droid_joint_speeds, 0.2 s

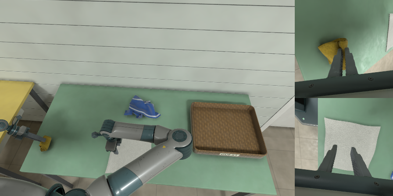R joints 87 55 -104 137 77 -80 -6, 410 -248 181, -1 0 -100, 100 -1 -1, 40. L joints 52 70 -87 106 111 -42 16, 461 292 57, 2 -65 -76, 4 -76 65, 8. Torso joints 811. Base. Camera 44 -484 1228, 58 8 -81, 10 -99 -2

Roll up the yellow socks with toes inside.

[0.00, 0.00, 0.00, 0.00, 0.00, 0.00, 0.00, 0.69, -0.41, -0.07, 0.27, -0.43, 0.87, -0.16, -1.02, 0.95, 0.001, 0.000, 0.000, 0.00]
